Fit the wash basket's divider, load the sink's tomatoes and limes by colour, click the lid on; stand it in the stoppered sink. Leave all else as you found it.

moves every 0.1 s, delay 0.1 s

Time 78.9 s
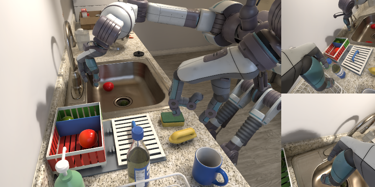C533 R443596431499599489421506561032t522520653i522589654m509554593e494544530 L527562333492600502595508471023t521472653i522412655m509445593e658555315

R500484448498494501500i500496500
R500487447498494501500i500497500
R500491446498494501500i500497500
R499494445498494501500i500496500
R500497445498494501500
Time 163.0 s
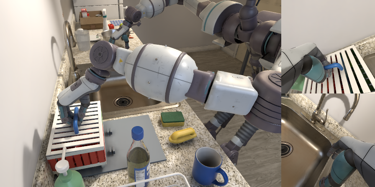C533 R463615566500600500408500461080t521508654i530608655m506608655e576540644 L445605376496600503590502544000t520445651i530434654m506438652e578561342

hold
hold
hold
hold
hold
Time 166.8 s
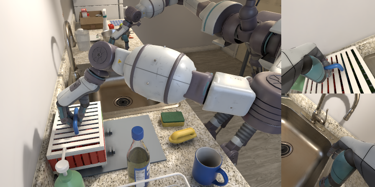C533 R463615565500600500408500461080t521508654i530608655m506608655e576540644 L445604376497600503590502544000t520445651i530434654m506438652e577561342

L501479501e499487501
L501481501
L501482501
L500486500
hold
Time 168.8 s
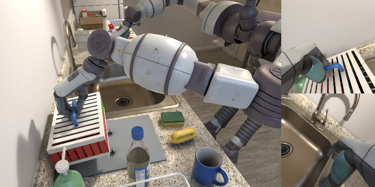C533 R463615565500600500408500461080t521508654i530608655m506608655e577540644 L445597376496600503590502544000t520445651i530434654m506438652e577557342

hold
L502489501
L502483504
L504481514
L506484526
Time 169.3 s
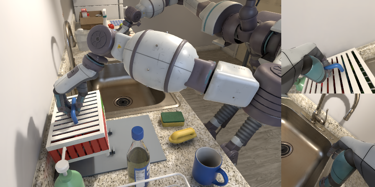C533 R463615565500600500408500461080t521508654i530608655m506608655e576540644 L445593378496600503590502544000t520445651i530434654m506438652e577556343

L509489537e494492506
L510492545e492493508
L511494549e490494510
L511494550e488494512
L511495549e486495514
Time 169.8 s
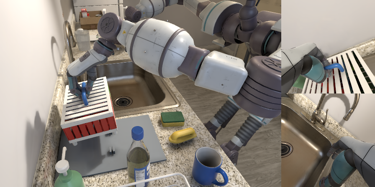C533 R463615565500600500408500461080t521508654i530608655m506608655e576540644 L450591402496600503590502544000t520445651i530434654m506438652e572553348

L511494548e485496515
L511494548e485495516
L511494549e484494518
L511493549e483493520
L511495549e483495521
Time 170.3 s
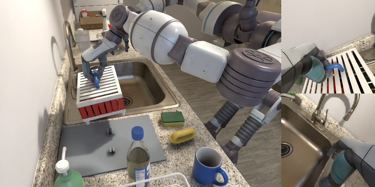C533 R463615565500600500408500461080t521508654i530608655m506608655e577540644 L456590428496600503590502544000t520445651i530434654m506438652e563551357

L511497549500501500500e484494521
L511500548e483496523
L511506547e482499525
L510508547e482501526
L510513545e483506525
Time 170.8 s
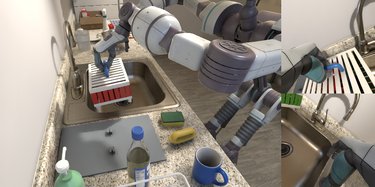C533 R463615566500600500408500461080t521508654i530608655m506608655e576540644 L461593454496600502590502544000t520445651i530434654m506438652e554550370

L510519543e484507525
L509522541e485508525
L509525539e486512524
L509528537e487516523
L509530535e488517523
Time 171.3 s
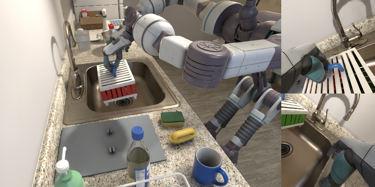C533 R463615566500600500408500461080t521508654i530608655m506608655e576540644 L466607475497600502590502544000t520445651i530434654m506438652e546557383

L508530533e489516523
L507530531e491515521
L506529523e493516518
L504528514e496515511
L502528506e499516504
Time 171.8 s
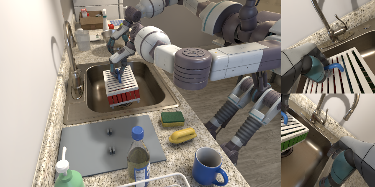C533 R463615566500600500408500461080t521508654i530608655m506608655e577540644 L469626490497600502590502544000t520445651i530434654m506438652e541567394

L501527502e500516502
L501524500e501514500
L502522500e501512500
L502516501e501509500
L503510502e501506499
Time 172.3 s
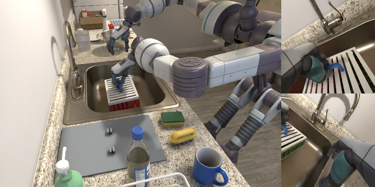C533 R463615566500600500408500461080t521508654i530608655m506608655e576540644 L469640490497600502590502544000t520445651i530434654m506438652e541575395

L506506502e500504501
L508504503e500503500
L508502504e500502500
L507506504t504478490i499518493m500505498e500502501
L504504502t501492497i500506498m500502499
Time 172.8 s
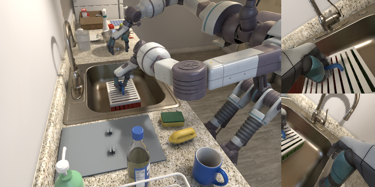C533 R463615566500600500408500461080t521508654i530608655m506608655e577540644 L472645492496600502590502544000t520445651i529434654m506438652e541577395

Lt500501500i501500500m500499500
Li501500499
L501501500t500501500i500500499m500499500
Lt500501500i499500500m500499500
Lt500503500i499498500m500497500
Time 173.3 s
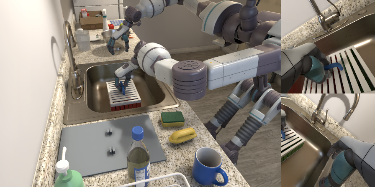C533 R463615566500600500408500461080t521508654i530608655m506608655e576540644 L473645492496600502590502544000t520447651i530432654m506437652e541577395

Lt500508501i500494500m500491501
Lt500513501i500489500m500489501
Lt501517502i500487501m500485502
Lt501521501i500487500m500486501
Lt501521501i500492500m500489501
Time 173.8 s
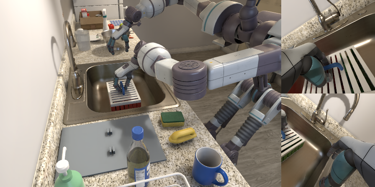C533 R463615566500600500408500461080t521508654i530608655m506608655e576540644 L473645492496600502590502544022t521462652i530418655m506420654e541577395

Lt501518501
Lt500513500m500497500
hold
Lt500505500
Lt500501501
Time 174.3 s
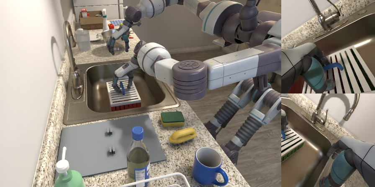C533 R463615566500600500408500461080t521508654i530608655m506608655e576540644 L473644492497600503590502544043t522478653i530414654m506414654e541577395

Lt500499501
Lt500498501
Lt500497501
L500499500t500503500i500493500m500493500
L500494500t500504500
L499485500t500503500i500494500
L500475500t500499500
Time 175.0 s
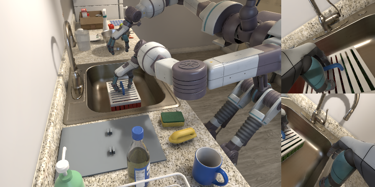C533 R463615566500600500408500461080t521508654i530608655m506608655e576540644 L473641492497600502590502544052t521480653i530408655m506407654e541576395

L503470499500501500500t500499500i500497500m500497500e500483496
L508468495500503500500t500503500i500494500m500494500e503480488
L516468490500506499500t500508500i500491500m500491500e507479479
L526468484499509499500t500511500i500489500m500490500e511480471
L532467480499511499500t500511500i500490500m500490500e515480466
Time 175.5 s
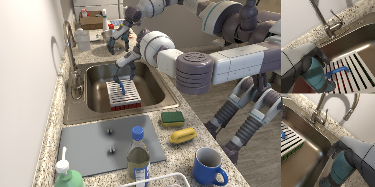C533 R463615566500600500408500461080t521508654i530608655m506608655e577540644 L478626489497600503593502538063t521483654i530400655m506400654e542568390

L534467478499512498500e518480464
L535467479499512498500e520481463
L535467479499512498500e521479466
L533469480499511498500
L530471481499510498500
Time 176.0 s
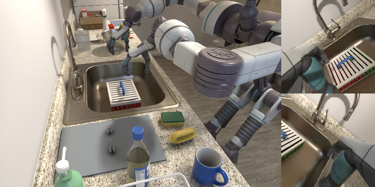C533 R463615566500600500408500461080t521508654i530608655m506608655e577540644 L498607476498600501599501515080t521492654i530392655m506392654e554555368

L524478485499508498500
L516485490499506499500
L508491495
L503497498500501499500
hold
